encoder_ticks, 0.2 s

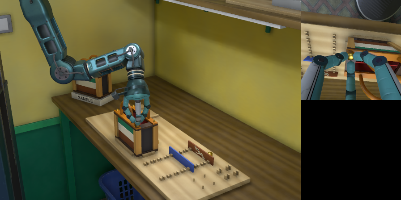R joints 7 10 100 -40 -101 -109, 433 -110 175, 0 1 -100, -2 100 1, 14, tips 0 -16 153, 13 7 152, -13 7 152. Torso joints 824. Base. Camera 332 -1420 813, 10 91 -39, 99 -12 -1
2122,2162,3190,1592,901,811,14,0,-16,153,13,7,152,-13,7,152,824,0,0,2048

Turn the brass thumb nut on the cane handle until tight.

2148,2105,3268,1702,1073,534,13,0,-16,153,13,7,153,-12,8,152,824,0,0,2048
